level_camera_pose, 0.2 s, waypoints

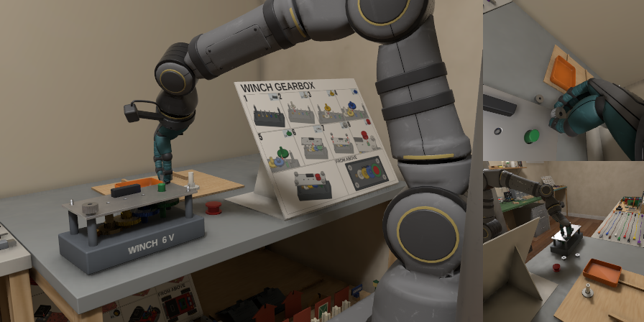R -139 187 775, 1 100 -1, -32 1 95, 15, tips 13 25 104, 20 52 105, 5 53 105. Base. Camera 290, 0 20 98, 100 1 0
R465547444501600499468501595015t500500500i500500500m500500500 B500500500

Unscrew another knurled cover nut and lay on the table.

R465547444500600500432500573001t500515495i498492497m499492497
